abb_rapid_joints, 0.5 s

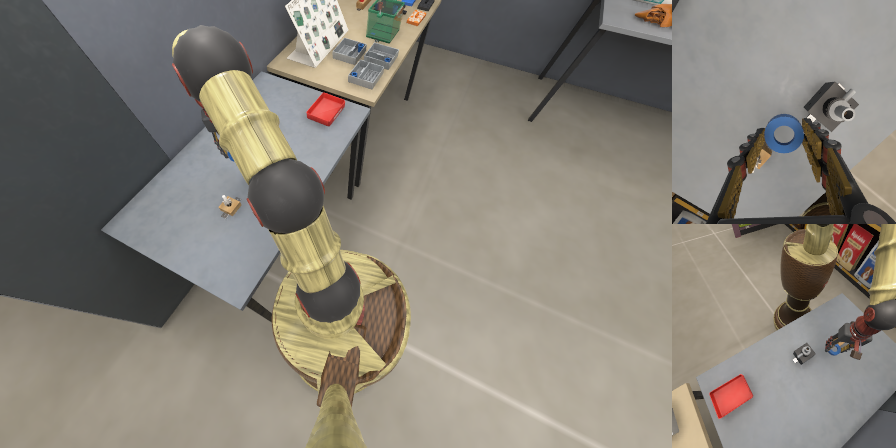R joints 44 30 26 72 0 51 -163, 514 -474 172, 0 -1 -100, -87 -49 0, 57. Torso joints 264. Camera -8 123 936, 10 -45 -89, -97 -23 0
MoveAbsJ [44.4,30.2,26.0,72.3,-0.3,51.1,-163.3], vmax, fine, tool0;
g_MoveTo 57.0;
Set_torso [263.8];

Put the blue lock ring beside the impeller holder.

MoveAbsJ [40.7,36.9,28.1,69.6,0.2,44.8,-162.5], vmax, fine, tool0;
g_MoveTo 47.3;
